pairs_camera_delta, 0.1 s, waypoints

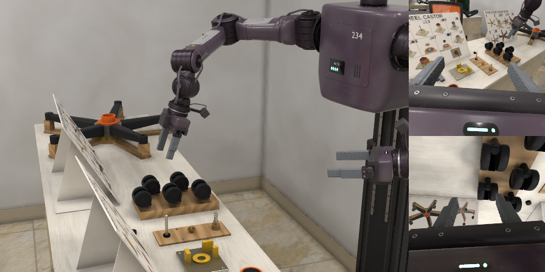R -119 46 1726, -31 93 21, 44 34 -83, 64. L 301 63 1275, -92 3 39, 37 -27 89, 110. Base. Camera 735, 0 -95 -31

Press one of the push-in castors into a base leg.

R: position x=+0 y=+0 z=+0 rotation rx=+0.2 ry=+0.0 rz=-0.2 | L: position x=+0 y=+0 z=+0 rotation rx=-0.1 ry=+0.0 rz=+0.0 | base forward=+6 left=+17 turn_left=-0.6
